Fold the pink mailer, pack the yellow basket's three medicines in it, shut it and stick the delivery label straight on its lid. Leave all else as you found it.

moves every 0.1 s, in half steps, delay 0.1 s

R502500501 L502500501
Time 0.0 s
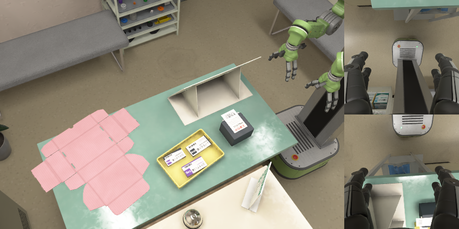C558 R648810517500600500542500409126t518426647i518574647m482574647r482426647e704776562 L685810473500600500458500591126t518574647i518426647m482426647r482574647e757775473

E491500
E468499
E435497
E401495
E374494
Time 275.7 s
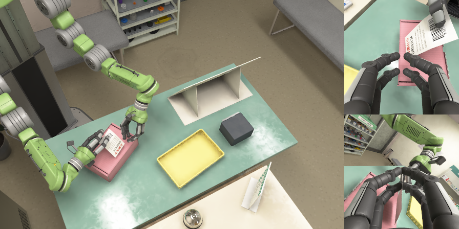C558 R436806416556504583560429463000t518494646i518507646m482507646r482494646e351788422 L462818421466576445415500552006t519511647i518489647m482490647r482511647e423781503

R501502501496502501500
R501506501491506505500
R501508504490508506500
R501510504490508506500
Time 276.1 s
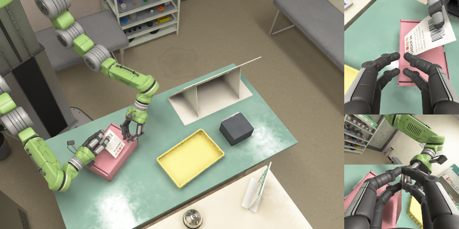C558 R436807416558508581561429464000t518494646i518507646m482507646r482494646e350789424 L462819421466576445415500552006t519511647i518489647m482490647r482511647e423781503

R501516504
R498518504497502503500
R490522506
R482522510500500503500 L496500498
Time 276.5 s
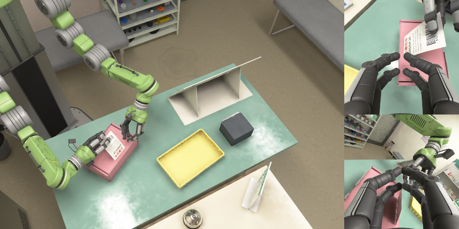C558 R436811417560513579562430465000t518494646i518507646m482507646r482494646e348791425 L462818421466576445415500552006t519511647i518489647m482490647r482511647e423781503

R479522513504500504500 L484504485
R479522513505500506500 L472508471
R482524510504500507500 L464510463
R485522508503500506500 L463512461
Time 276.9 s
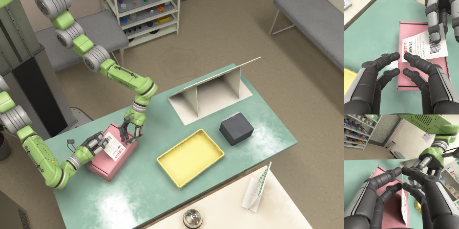C558 R433816419559513579564433463000t518494646i518507646m482507646r482494646e346793427 L459820417466576445415500552006t519511647i518489647m482490647r482511647e422782501

R490522506504500507500 L464514463
R491524508504500507500 L465512467500500500500
R494514505 L467510478
R496504504501500501500 L471508488
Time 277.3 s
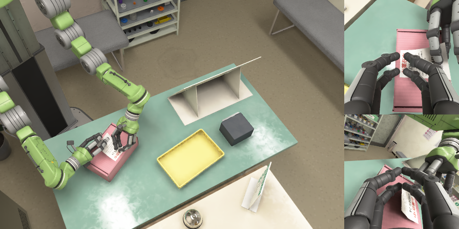C558 R431821420559514580567437462000t518494646i518507646m482507646r482494646e345794428 L452823409466577445415500552006t519511647i518489647m482490647r482511647e418783498

L482504498
hold
hold
hold
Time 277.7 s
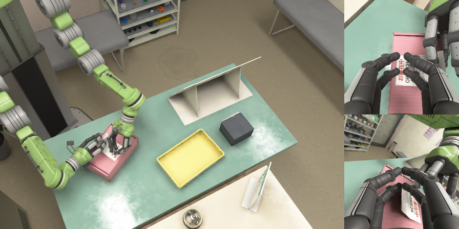C558 R430821420559514580568437461000t518494646i518507646m482507646r482494646e345794428 L449824408466577445415500552006t519511647i518489647m482490647r482511647e417784499

hold
hold
L500508508
L502518514
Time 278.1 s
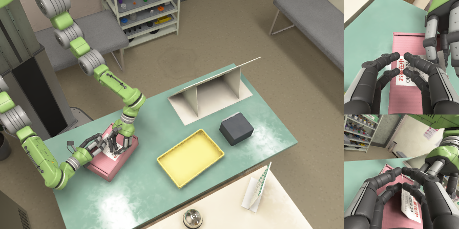C558 R431821420559514580568437461000t518494646i518507646m482507646r482494646e345794428 L449824408466576445415500552006t519511647i518489647m482490647r482511647e417784499

L501522513
L501520507
L498518504
L500516503
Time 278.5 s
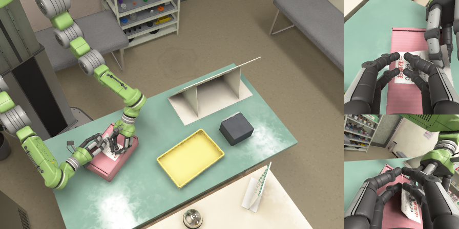C558 R431821420559514580568437461000t518494646i518507646m482507646r482494646e345794428 L449828409466576445415500552006t519511647i518489647m482490646r482511647e417786500

hold
L498516504
Lm500498501e502512496
hold
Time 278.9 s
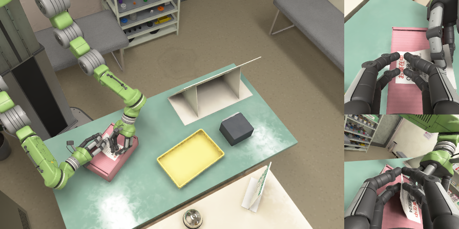C558 R430821420559514580568437461000t518494646i518507646m482508646r482494646e345794428 L449828409467576444415501552006t519511647i518489647m482490646r482511646e417786500

Lm500497501
Lr500499501
Rt500499499i500500499m500499499r500500499 L498516504
R499500501t500493500i500507500m500504500r500495500
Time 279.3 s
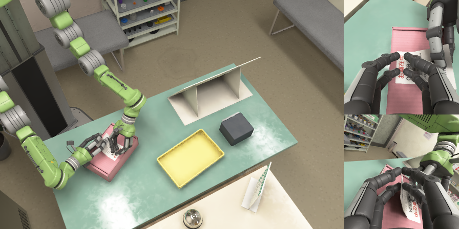C558 R430821420559514580568437462000t518494646i518507646m482508646r482494646e345794427 L449828409466576445415501552006t519511647i518489647m482490646r482511646e417786500

R497500503t500489501i500511501m500508501r500491501
R497498503i500510501m500508501r500491501 Lm500497502
R496496504r500491501
R494496505t500499500i500502500m500502500r500492501 Lm500496502
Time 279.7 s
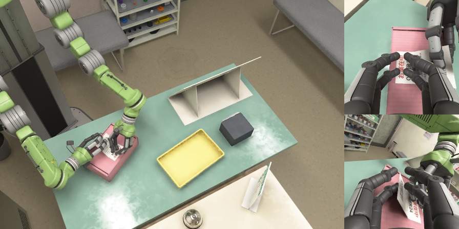C558 R430821420559514580568437462017t518483647i518516647m482514647r482489646e345795428 L449828409466576445415500552006t519511647i518489647m482490646r482511646e417786500

R488490508r500492501
R484484509t500501500i500499500 Lm500494502
R480482510
R477482510 Lm500494502r500504502
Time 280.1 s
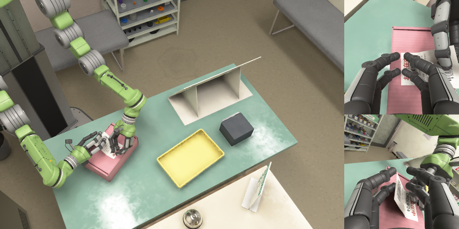C558 R428819422559514580568437462018t518483647i518517647m482515647r482481647e342796431 L449828409467576445415500552006t519511647i518489647m482491646r482507645e417786500

R466480507t500501500i500499500r500499500
R453480499500504500500r500501500 Lm500494503r500505502
R445480477500514500500r500502500 Lm500493503r500506502
R440480454501524499500r500503500 Lr500507503
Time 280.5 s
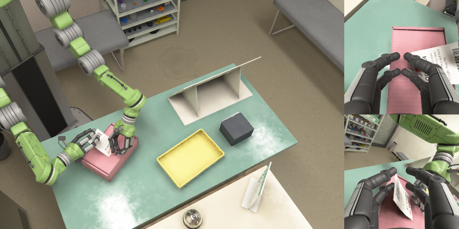C558 R420815422561515578567437460016t518484647i518516647m482515647r482480647e335798435 L449828409467576445415501552006t519511647i518489647m482491645r482508646e417786500

R440478438501530499500r500503500 Lm500492504
R443480436501530499500r500503500 Lr500508503
R452482446500526500500
R464486460500520500500r500502500 Lm500491504r500509503
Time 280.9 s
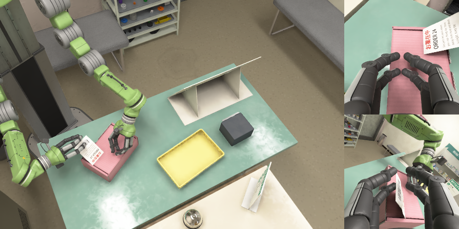C558 R408811409576514564556437447015t518484647i518516647m482515647r482484647e326799439 L449828409467576445415501552006t519511647i518489647m482491646r482508646e417786500

R480492478500512500500
Lr500509503
Lm500490504
Lr500509503
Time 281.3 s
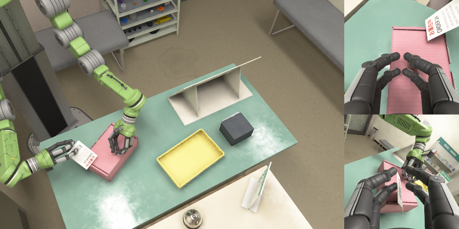C558 R404810405580514558552437443016t518484647i518516647m482515647r482485647e325799440 L449828409467576445415501552006t519511647i518489647m482491646r482509646e417786500

Lm500489504
Lr500510503
R501500499
R503502500r500500499 Lm500488505
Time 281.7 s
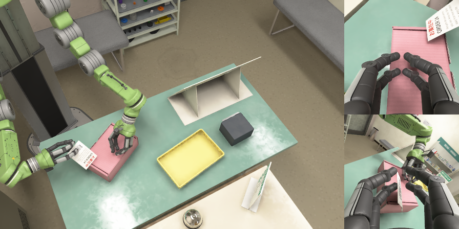C558 R404810405580514558552437443016t518484647i518516647m482515647r482485647e325799439 L449828409467576445415501552006t519511647i518489647m482491646r482510646e417786500

Rr500499499
Lm500487505r500510503
Rr500499500
hold
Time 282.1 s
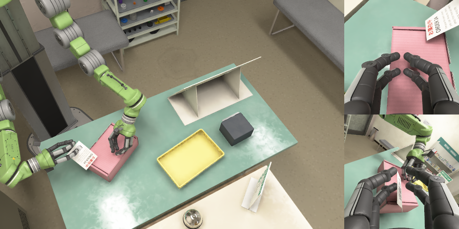C558 R405810405580514558552437443016t518484647i518516647m482515647r482485646e325799439 L449828410467576445415501552006t519511647i518489647m482491646r482512647e417786500

Lm500486504r500507502
hold
Rr500500501
Lm500485505r500506503
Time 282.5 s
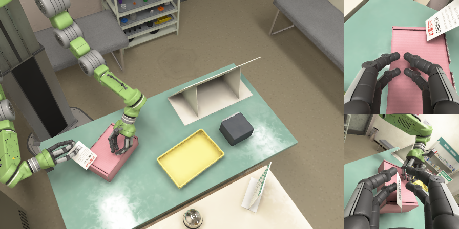C558 R405810405580514558552437443016t518484647i518516647m482515647r482484646e325799439 L449828409467576445415501552006t519511647i518489647m482491646r482513647e417786500

hold
hold
Lr500506503
Lm500485505r500506502
